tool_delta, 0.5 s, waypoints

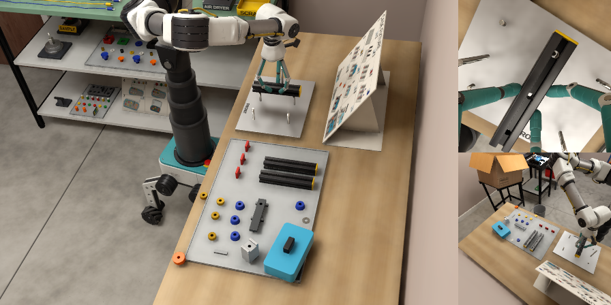R 45 1282 1520, 3 100 3, -27 4 -96, 32, tips 0 -25 200, 17 12 200, -18 12 199. Base. Camera 1375, -7 72 69, 100 9 0

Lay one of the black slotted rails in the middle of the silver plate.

R499501514500500500485t500518495i493487496m506489497
